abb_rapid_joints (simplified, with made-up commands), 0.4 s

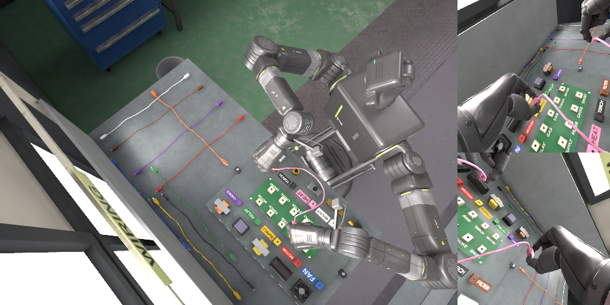R joints 123 21 -84 104 79 -88 55, 482 7 254, 8 -19 -98, 90 44 -1, 1, tips 17 35 124, 16 58 125, 7 45 63, -10 43 56, -22 42 51. L joints 117 68 -85 111 101 -68 31, 482 235 221, -10 -27 -96, -94 34 0, 1, tips 15 -36 124, 17 -58 125, 6 -45 63, -10 -43 56, -22 -42 51. Torso joints 193. Base. Camera 706 211 1169, -14 -30 -94, -90 44 -1
T_ROB_R: MoveAbsJ [123.2,20.6,-83.7,104.0,79.1,-87.8,54.6], v10, fine, tool0;
T_ROB_R: g_MoveTo 1.1;
T_ROB_R: Set_thumb [16.8,35.2,123.7];
T_ROB_R: Set_index [15.9,57.8,124.9];
T_ROB_R: Set_middle [6.6,45.0,62.5];
T_ROB_R: Set_ring [-10.0,43.1,56.0];
T_ROB_R: Set_little [-21.9,41.6,50.8];
T_ROB_L: MoveAbsJ [116.8,67.8,-85.3,110.5,101.2,-67.6,30.8], v10, fine, tool0;
T_ROB_L: g_MoveTo 0.6;
T_ROB_L: Set_thumb [14.8,-35.9,123.9];
T_ROB_L: Set_index [17.0,-58.1,125.2];
T_ROB_L: Set_middle [6.3,-45.0,62.8];
T_ROB_L: Set_ring [-10.0,-43.0,55.8];
T_ROB_L: Set_little [-21.9,-42.1,50.5];
Set_torso [192.7];
Set_base [0.0,0.0,0.0];

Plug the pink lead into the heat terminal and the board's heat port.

T_ROB_R: MoveAbsJ [123.6,19.6,-83.7,103.8,79.3,-88.4,55.2], v150, fine, tool0;
T_ROB_R: g_MoveTo 0.4;
T_ROB_R: Set_thumb [16.8,50.3,118.7];
T_ROB_R: Set_index [18.5,42.8,119.1];
T_ROB_R: Set_middle [6.6,45.1,62.5];
T_ROB_R: Set_ring [-10.1,43.3,55.9];
T_ROB_R: Set_little [-21.5,41.7,50.7];
T_ROB_L: MoveAbsJ [116.8,69.0,-85.1,111.0,101.7,-67.6,30.1], v150, fine, tool0;
T_ROB_L: Set_thumb [16.9,-52.1,118.0];
T_ROB_L: Set_index [19.0,-42.2,119.2];
T_ROB_L: Set_middle [6.3,-45.0,62.7];
T_ROB_L: Set_ring [-10.1,-43.3,55.7];
T_ROB_L: Set_little [-21.2,-41.2,51.2];
Set_base [30.9,-64.2,12.2];
